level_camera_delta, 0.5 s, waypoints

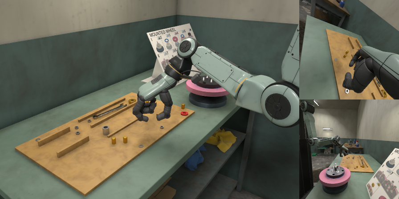R 9 426 777, -2 100 0, -99 -2 -16, 13, tips 22 34 129, 23 79 131, 8 52 89, -13 49 79. Base. Camera 493, 0 41 91, 100 0 0

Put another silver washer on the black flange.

R460537444500493501501t500500500i500500500m500500500r500500500 B500500500
